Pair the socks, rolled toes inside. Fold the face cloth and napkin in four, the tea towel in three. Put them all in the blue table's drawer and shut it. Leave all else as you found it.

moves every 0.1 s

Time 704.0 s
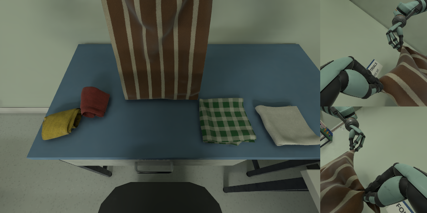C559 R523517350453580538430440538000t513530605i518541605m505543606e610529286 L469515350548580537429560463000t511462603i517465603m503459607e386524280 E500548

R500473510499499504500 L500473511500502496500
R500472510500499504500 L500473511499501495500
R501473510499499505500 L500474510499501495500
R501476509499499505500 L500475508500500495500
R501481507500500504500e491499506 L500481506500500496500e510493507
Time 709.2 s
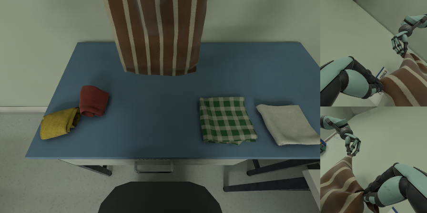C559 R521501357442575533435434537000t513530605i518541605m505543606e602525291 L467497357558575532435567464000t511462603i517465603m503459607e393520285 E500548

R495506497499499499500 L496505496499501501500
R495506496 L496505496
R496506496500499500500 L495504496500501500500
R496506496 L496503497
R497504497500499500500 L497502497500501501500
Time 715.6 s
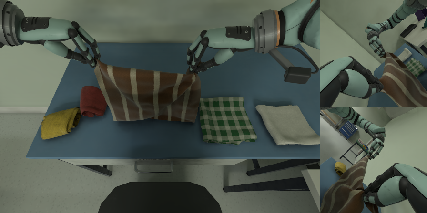C559 R519554311458590509412457519000t513530605i518541605m505542606e622541273 L465550311543590508412544481000t511462603i517465603m503458607e371532258 E500548

R500500500 L501496505500499501500
R500502500500502499500 L501495509500497501500
R500504501500503499500 L502494513500495501500e504498510
R500504502500503499500 L503495515500495502500e505497513
R501506503500503498500 L502496516500495502500
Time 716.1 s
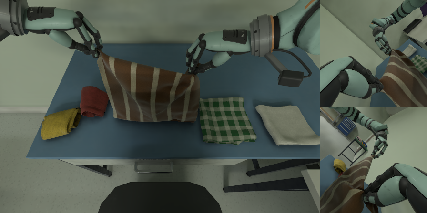C559 R519556312459591510412458523000t513530605i518541605m505542606e622541273 L466549318540591510412542476000t511462603i517465603m503458607e373531263 E500548

R501507505500503498500 L502497517500495501500
R501507506500503498500 L502499517500495501500
R501509506499503498500 L502503516500496502500
R501509507499504499500 L502506514500496502500
R502510509500503499500 L502508513500496501500
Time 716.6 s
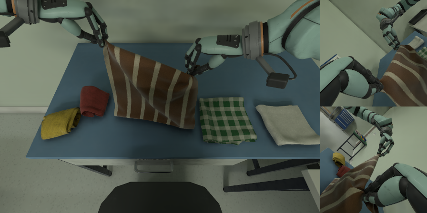C559 R519561316463592512413461529000t513530605i518541605m505542606e621542274 L467550327537592513413539468000t511461603i517464603m503458607e376532269 E500548

R502510510500503499500 L502510512500497501500
R501509510500503499500 L502511512500497501500
R501509509500503498500 L501512511500497502500
R502510510 L501512510500497502500
R502509510500502499500 L502512510
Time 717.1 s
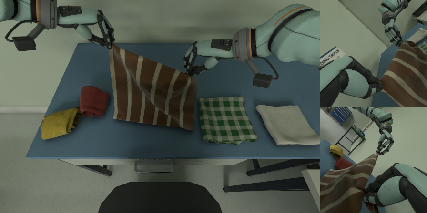C559 R520568322466593513413464533000t513530605i518541605m505542606e620545276 L468557334534593514414536463000t511461603i517464603m503458607e379535273 E500548

R502509509500503499500 L502513511500498501500
R502509510500503498500 L501512511500497501500
R501509510500503498500 L501511511500497502500
R501509510500504499500 L502511511500497502500
R502510510499504498500 L502511512500497501500
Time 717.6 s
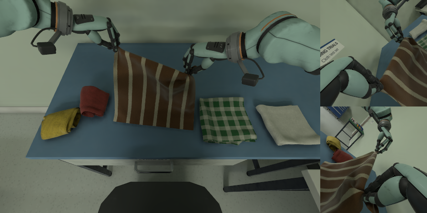C559 R521574328469594514414466539000t513530605i518541605m505542605e618548278 L469565341531594515415534459000t511461603i517464603m503458607e382539278 E500548

R502510510499504498500 L502511512499497501500e507503509
R501509510500504498500 L502511512499497502500
R501509510500504498500 L502511511500497502500
R502510510499504498500 L502511511500497501500
R502510510499504498500 L502511512500498501500
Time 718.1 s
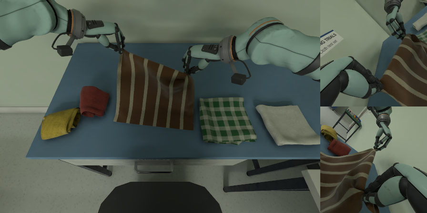C559 R522580335474595514416470546000t513530605i518541605m505542605e616550281 L470572348528595514417531454000t511461603i517464603m503458607e385541282 E500548

R501509510499504497500 L502510512500498502500
R501509510499504497500 L502511512500497502500
R501508510499504498500 L502511511500497501500
R502508509499504498500 L502509510499498501500
R501506506499503498500 L502506507
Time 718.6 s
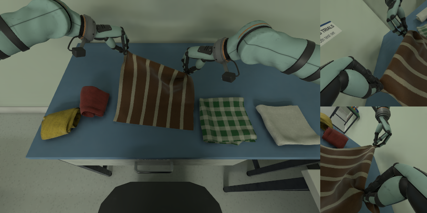C559 R523586340478597513419475552000t513530605i518541605m505542605e613552283 L471579355525596514418529451000t511461603i517464603m503458607e389544287 E500548

R500503504500503499500 L501504505500499501500
hold
R501499499 L500499499
L500498499501499500500
hold
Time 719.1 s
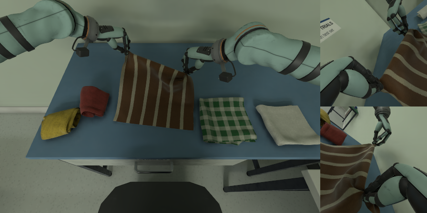C559 R523587342480597514420476555000t513530605i518541605m505542605e612553284 L471581357524596514418528449000t511461603i517464603m503458607e390545287 E500548

hold
hold
R499495498500499500500 L500495497500501500500
R499492497500498501500 L500491495
R500488495501498501500 L499486494501501499500
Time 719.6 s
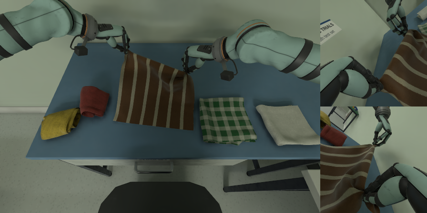C559 R523586342479597514419475553000t513530605i518541605m505542605e613552284 L471578356524596515418528450000t511461603i517464603m503458607e390544287 E500548

R500484493501497501500 L499483493501502498500
R500482492501497502500 L499481491501502498500
R500482492501497502500 L498480491501502498500
R499482492501497502500 L499480491501502498500
R499482492501497502500 L499480490501502498500
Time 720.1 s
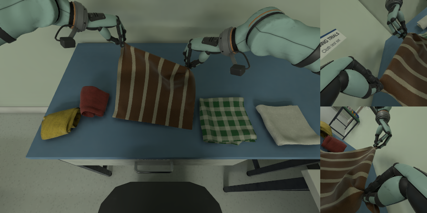C559 R523576338475596515417471548000t513530605i518541605m505542605e615548282 L470568352528595516417532454000t511461603i517464603m503458607e387541284 E500548

R500482491501497501500 L499480490501502499500
R499482490500497501500 L499480490501502499500
R499483490500498502500e501490499 L499480489500502498500
R499483490501498502500 L498481489500502498500
R499483490 L498481489
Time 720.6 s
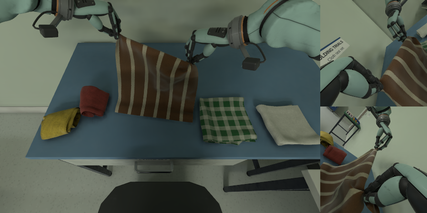C559 R522567333472595515416468544000t513530605i518541605m505542605e617543280 L470558347531594516417535457000t511461603i517464603m503458607e385537281 E500548

R499482490501499501500 L499481488501501499500e497490495
R499483488500499501500 L499481487e496490494
R499483488500499501500 L499482488500502499500e497492495
R499485490500499501500 L499484489500502499500e498496497
R499488493500499501500 L499486492e498497497
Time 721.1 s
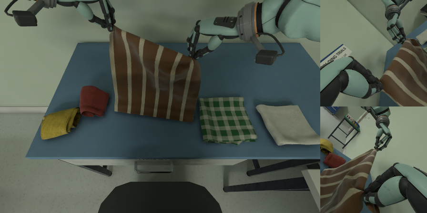C559 R522559328470594515416467543000t513530605i518541605m505542605e618538278 L469549341533593516416537459000t511461603i517464603m503458607e382532278 E500548

R500499499500500500500 L500499500500499500500e501502502
R501508506500501499500 L501509508500498501500e504504506
R501513510499502499500 L501515512499498501500
R501513511500503499500 L501515513499497501500
R501513510500503499500 L502515511500497501500
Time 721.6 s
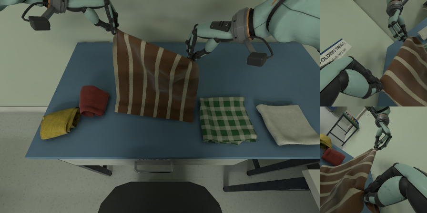C559 R522563332472595515417468545000t513530605i518541605m505542605e617540280 L469554345531594516417535456000t511461603i517464603m503458607e384534280 E500548

R502513510500503499500 L502513511500497501500
R502513509500503499500 L502514511500498501500
R502513510499503499500 L502514511500498501500
R501513510499503498500 L502515511500497501500
R501514510500503498500 L501515512500497502500
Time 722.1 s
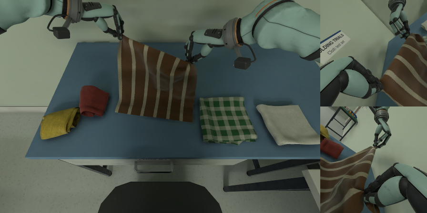C559 R523572338475596515419471550000t513530605i518541605m505542605e615544282 L470563352529594517419533452000t511461603i517464603m503458607e387538284 E500548

R501513510500503498500 L501515511500497502500
R501513510499503499500 L502514511500497501500
R502513510499503499500 L502514511499498501500
R502513510499503498500 L502514511499498501500
R501513509499504498500 L502514510500498501500
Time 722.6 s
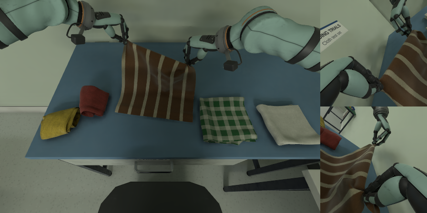C559 R524580344478597514421474555000t513530605i518541605m505542605e612548284 L471572359526595516420530448000t511461603i517464603m503458607e391542288 E500548

R501512508500504498500 L501513509500498501500
R501509506 L501510507500498501500
R501505504500501499500 L501506504
L501502501
R500499499500501500500
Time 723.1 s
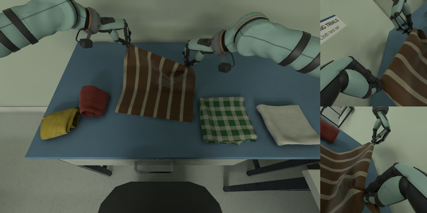C559 R524585348481597514422476559000t512530605i518541605m505542605e611550286 L472578363524596516421529446000t511461603i517464603m503458607e393544290 E500548

hold
hold
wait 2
R500500501 L500500501500499500500
R500502503500501500500 L500503504
R500505506 L501507507500498500500
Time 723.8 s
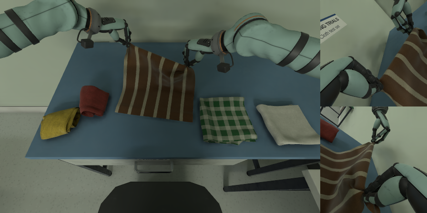C559 R524586349481597514423476559000t512530605i518541605m505542605e610551286 L472579364524596516422529445000t511461603i517464603m503458607e394545290 E500548

R501508509500502499500 L502509510
R501509510500503499500 L501510512501498500500
R501509511500503499500 L501511511501497500500
R501509511499502499500 L501511511500497501500
R501509510499502499500 L502511511500497501500
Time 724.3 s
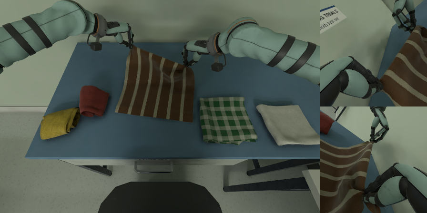C559 R525592355483598514425478563000t512530605i518541605m505542605e607554288 L473585371523596517424529442000t511461603i517464603m503458607e399549293 E500548

R501509510500503499500 L502511511501497500500e512506507
R502509510 L501512511e512506506
R501509510500502499500 L501512511500498500500e513509507
R501510511499503499500 L502512511500497500500
R501510511 L502512511501497500500
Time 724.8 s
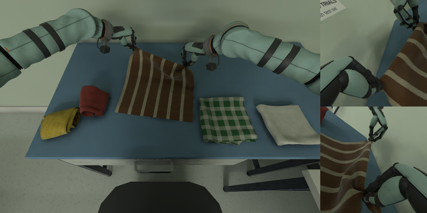C559 R525598361485598513428480567000t512530605i518541605m505542605e603557291 L473593378523596518427529438000t511461603i517464603m503458607e404553297 E500548

R502509510500502499500 L501511511501497500500
R501509509500503499500 L501511510501497500500
R501509510 L502511510501497499500
R501510510500502499500 L502512511501497499500
R501510510500502499500 L502513511501497500500
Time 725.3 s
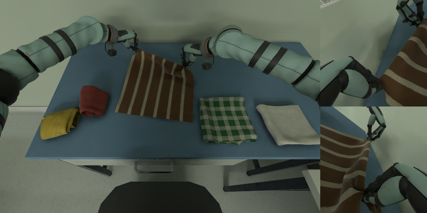C559 R526603367487598513430482569000t512530605i518540605m505542605e599560293 L474600384523595520430530435000t511461603i517464603m503458607e411558299 E500548

R501509510499502499500 L501513510501497500500
R502509510499502499500 L501512510501497500500
R501508510500502499500 L502511510501497500500
R501508510500502499500 L502511511500497500500
R501508509499502499500 L502511510500497500500
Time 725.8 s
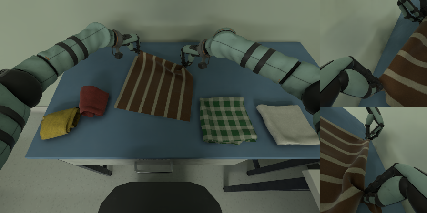C559 R527610374489599511433484572000t512530605i518540605m505542605e593563295 L475608392522595521434531432000t511461603i517464603m503458607e421563301 E500548

R501507508499502499500 L502510509501497500500
R501504506 L502507507501498501500
R501502504500501499500 L501503503
L500501500
L500499498500499500500
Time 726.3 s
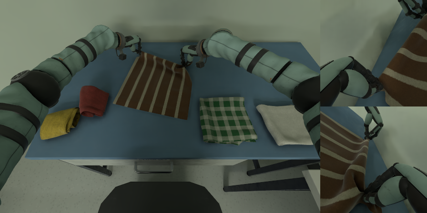C559 R527613378491599510434486574000t512530605i518540605m505542605e589564297 L476613396521595522436531430000t511461603i517464603m503458607e429565302 E500548

hold
hold
hold
hold
L499497497
L499497496
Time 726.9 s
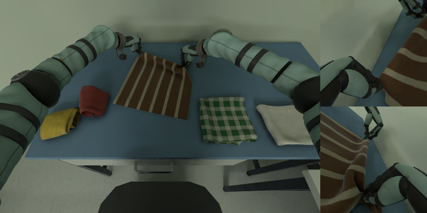C559 R528613378491599510434486574000t512530605i518540605m505542605e589564297 L476613396521595522436530430000t511461603i517464603m503458607e428565302 E500548

L500497496
hold
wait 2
Rt504529486i498484492m499492495 Lt505480489i498512493m502511493
Rt502512495i500500499m499505499 Lt503497498i500496501m501497498
R500498499t501491499i500518501m499516500 L499497498t502519502i502479503m500484500
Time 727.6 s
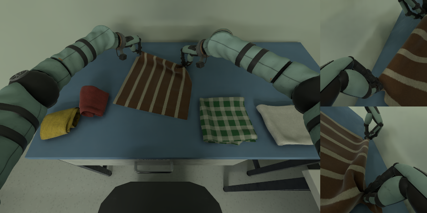C559 R528613378491599510434486574000t512530605i518541605m504543605e589564297 L476613395521595522436530430000t511460603i518463604m502457607e428565302 E500548

R501498499t501483499i500522501m500519500 L498497498t502527502i501474502m500479499
R501498499t500479500i500522499m500517500 L499497498500500501500t503530502i500476501m502481498
R501498499t500487500i500513499m500511500 L499497498t501515500i499486499
R501497499t500496500i500505499 L499497498499500500500t500504500m501495500
R501497499i500501500 L499497497499500500500m500499500
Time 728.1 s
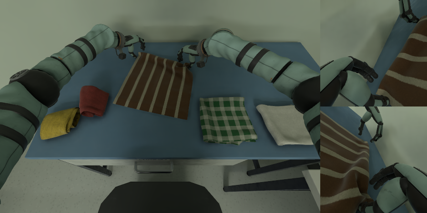C559 R528613378491599510434486574040t513513604i518566605m504565605e590564297 L475612396520596522436529429041t513488605i518435605m504434605e428564302 E500548

R501497499 L499497497i500499500
R501498499 L499497498500500501500
R501498500
L499497498
R501497499
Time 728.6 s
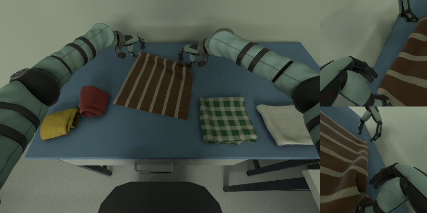C559 R529613378491599510434486574040t513513604i518566605m504566605e590564297 L475612396519596521435528429040t513487605i518434605m504434605e429564303 E500548

L499497497499500500500
hold
R500498499 L500497498500500501500
hold
L500498497
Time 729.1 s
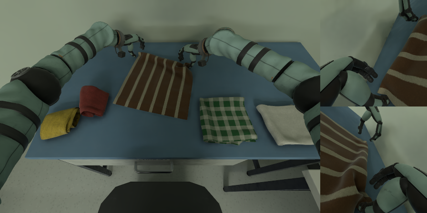C559 R529613379491599510434486574040t513513604i518566605m504566605e590564297 L475612396518596520435527429040t513487605i518434605m504434605e429563303 E500548

hold
hold
R501496498500501500500 L499496496500499500500
R501494498 L499493496
R501491497500502500500 L498490495500498500500
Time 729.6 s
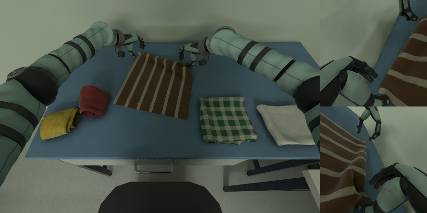C559 R530611378491599510435486575040t513513604i518566605m504566605e590563297 L474611396518596520436527428040t513487605i518434605m504434605e428563303 E500548

R501489496500503500500 L497488494499497500500
R502488496500503500500 L497487494499497501500
R502487496500503500500 L497487494499497501500
R502487496500504500500 L497487493499496500500e491488500
R502487497500504499500 L497487493499496500500e492487500
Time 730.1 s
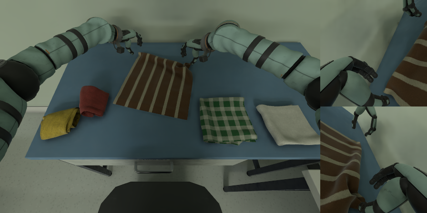C559 R531606377492599511440486579040t513513604i518566605m504566605e593560296 L473605394516597520440526424040t513487605i518434605m504434605e420558302 E500548

R501487497500503500500 L497488494499497501500e494490500
R501488496500503500500 L498489495500497501500e496492500
R501491497500502500500 L498491496
R501493498500501500500 L499492496499499500500
hold
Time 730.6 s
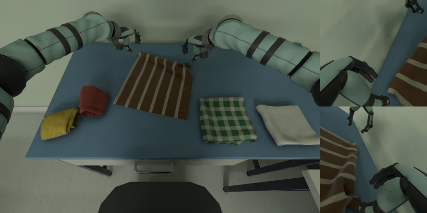C559 R531601376492599511443486581040t513513604i518566605m504566605e595557296 L471601392514597519444524421040t513487605i518434605m504434605e417553302 E500548

R500497499 L500497498
L500498498
hold
R500498498500501500500t500497500i500503500m500503500 Lt500503499i500497500m500497500
R500499496500503500500t500492500i500508500m500508500 L500499495500499500500t500508499i500492500m500492500
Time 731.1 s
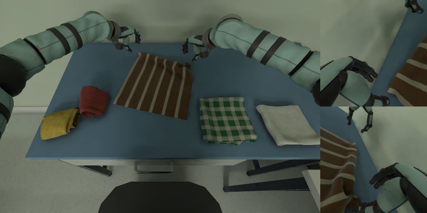C559 R532601376492599511444487582043t513512604i518567605m504567605e595557296 L471601392514597519444524421043t513488604i518433605m504432605e416553302 E500548

R499500493500505500500t500486500i500513500m500513500 L499499493499498501500t500514500i500487500m500487500
R499500490499507499500t500485500i500514500m500514500 L499500490498497502500t500515500i500486500m500486500
R499501488499510499500m500510500 L499501487498495502500
R499502487498512499500 L499502486498494501500
R499502486498513499500e499498501 L499502485497495501500
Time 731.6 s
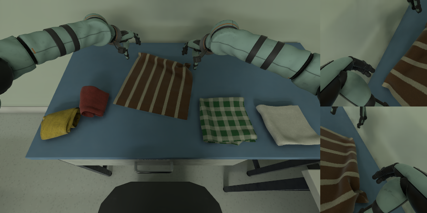C559 R531603371496599510460489591074t513496605i518583605m504583605e597556295 L471603386510598517450519415074t513505604i518417605m504417605e412549301 E500548

R498502486498513499500e499498501 L499502485496495502500
R498502486498513499500 L498502485497494502500
R499502486498513499500 L499503485497495502500
R499502486498512500500 L499502486496495502500
R498502486498512500500 L498502486496494502500
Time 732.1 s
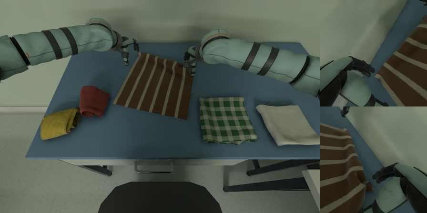C559 R531605364499600507483493598075t513495604i518583605m504583605e597556295 L470605379505599511459512410075t513505604i518417605m504417605e409547300 E500548

R498502486498513500500 L499502485497494501500
R499502486498513499500 L499502485497495501500e499495500
R499503485498513499500 L498503486496495502500
R499502486498513500500 L499502486496495502500
R499502487497513500500 L499502485496495501500
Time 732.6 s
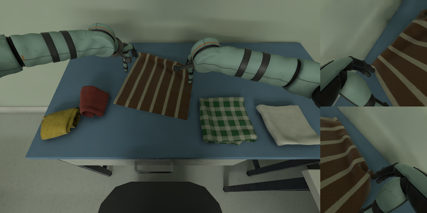C559 R530607356500600503509497600075t513495604i518583605m504583605e595558296 L469607371502600505468505405075t513505604i518417605m504417605e407545299 E500548

R499502487497512500500 L499502486497495501500
R499502487498511500500 L498502488497495501500
R499501490499509500500 L499501490497496501500
R499500493499506500500 L500500492
R500499496 L500500496499499500500
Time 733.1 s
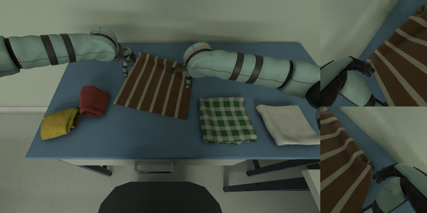C559 R530608352500600501525499597075t513495604i518583605m504583605e592558297 L468608366500600501475501403075t513505604i518417605m504417605e406544298 E500548

L500499498
hold
L500498499
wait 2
L500499500
hold
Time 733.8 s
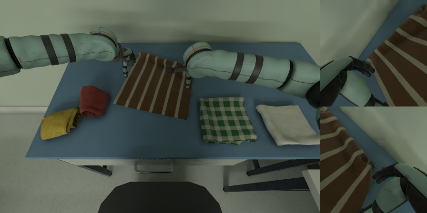C559 R530608351500600500525500597075t513495604i518583605m504583605e592558297 L468609367500600500475500403075t513505604i518417605m504417605e406544298 E500548

hold
hold
R500501498 L500501499
R500504498 L500503499
R499506498 L500506498
R499508498 L500509498
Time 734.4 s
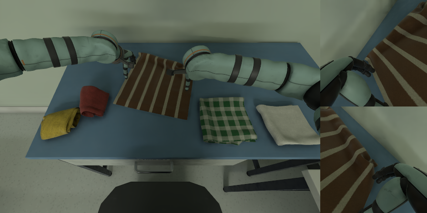C559 R529611351500600500525500597075t513495604i518583605m504583605e592559297 L468611366500600500475500403075t513505604i518417605m504417605e406545298 E500548

R500510498 L500510498
R500511498 L501510498
R500511497 L501510498
R499509497 L500509498
R499507498 L500507498
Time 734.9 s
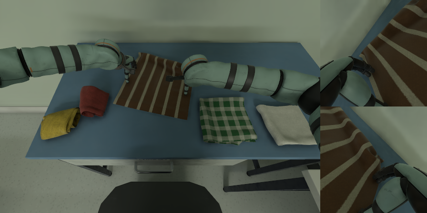C559 R529617350500600500525500597075t513495604i518583605m504583605e591563296 L468618366500600500475500403075t513505604i518417605m504417605e407549298 E500548

R500504499 L500504498
R501501499 L500501499
hold
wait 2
Rt500505500i500494500m500495500 Lt500494500i500506500m500505500
hold
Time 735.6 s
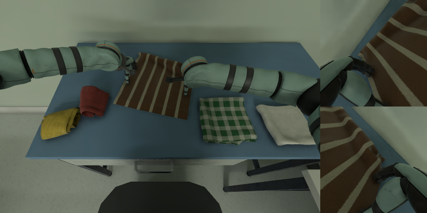C559 R529618350500600500525500597073t513496604i518581605m504582605e591564296 L468619366500600500475500403073t513504604i518419605m504418605e407550299 E500548

Rt500505500i500495500m500495500 Lt500494500i500506500m500505500
Rt500506500i500495500m500495500 Lt500493500i500506500m500505500
Rt500506500i500494500m500495500 Lt500493500i500506500m500505500
Rt500506500m500495500 Lt500493500i500506500m500505500
Rt500506500i500495500m500495500 Lt500493500i500506500m500505500
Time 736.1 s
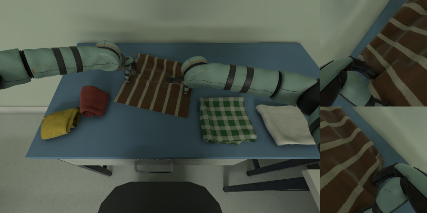C559 R529618350500600500525500597058t513503604i518572605m504575605e591564296 L468618366500600500475500403056t513496604i518429605m504425605e407550299 E500548

Rt500506500i500495500m500495500 Lt500493500i500506500m500505500
Rt500506500i500495500m500495500 Lt500493500i500505500m500505500
Rt500506500i500495500m500495500 L500500499i500505500m500505500
Rt500506500i500495500m500495500 Lt500495500i500505500m500505500
Rt500506500i500495500m500495500 Lt500495500i500505500m500505500
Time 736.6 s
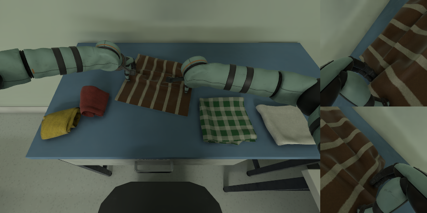C559 R529618350500600500525500597046t513508604i518565605m504568605e591564296 L468618366500600500475500403043t513490604i518436605m504432605e407550299 E500548

Ri500495500m500495500 Li500505500m500505500
Rt500505500i500495500m500495500 Lt500495500i500504500m500505500
Rt500505500i500495500m500496500 Li500504500m500504500
Ri500495500m500496500 Lt500495500i500504500m500504500
Rt500505500i500495500m500496500 Li500504500m500504500
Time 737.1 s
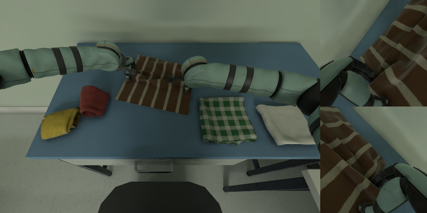C559 R529618351500600500525500597032t513514604i518557605m504561605e591564296 L468618366500600500475500403032t512486604i518443605m504439605e407550299 E500548

Ri500495500m500496500 Lt500496500i500504500m500504500
Rt500505500i500495500m500496500 Lt500495500i500505500m500504500
Rt500505500i500495500m500496500 Li500505500m500504500
Rt500505500i500495500m500496500 Lt500495500i500505500m500504500
Rt500505500i500494500m500496500 Lt501495500i500505500m500504500
